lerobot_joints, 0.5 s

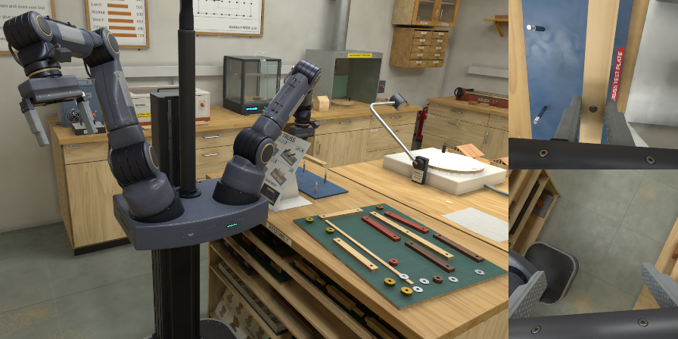R joints 25 -25 -7 95 2 89 -66, 254 -389 441, 35 20 -91, 50 -86 0, 110. L joints 111 28 -24 79 28 62 -142, -210 618 149, 1 0 -100, -1 -100 0, 25. Torso joints 590. Base. Camera 1176 -497 675, -80 50 -33, 52 85 4
{"right_j1.pos": 25.3, "right_j2.pos": -25.2, "right_j3.pos": -7.3, "right_j4.pos": 95.1, "right_j5.pos": 1.9, "right_j6.pos": 88.6, "right_j7.pos": -66.2, "right_grip.pos": 100, "left_j1.pos": 111.0, "left_j2.pos": 28.2, "left_j3.pos": -23.7, "left_j4.pos": 78.8, "left_j5.pos": 27.7, "left_j6.pos": 62.0, "left_j7.pos": -141.8, "left_grip.pos": 23, "t1.pos": 590.1, "forward.pos": 0.0, "left.pos": 0.0, "turn_left.pos": 0.0}

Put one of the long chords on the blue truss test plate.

{"right_j1.pos": 25.3, "right_j2.pos": -25.2, "right_j3.pos": -7.3, "right_j4.pos": 95.1, "right_j5.pos": 1.9, "right_j6.pos": 88.6, "right_j7.pos": -66.2, "right_grip.pos": 100, "left_j1.pos": 111.9, "left_j2.pos": 29.2, "left_j3.pos": -22.6, "left_j4.pos": 84.8, "left_j5.pos": 29.5, "left_j6.pos": 55.6, "left_j7.pos": -145.4, "left_grip.pos": 12, "t1.pos": 590.2, "forward.pos": 0.1, "left.pos": 0.0, "turn_left.pos": 0.0}
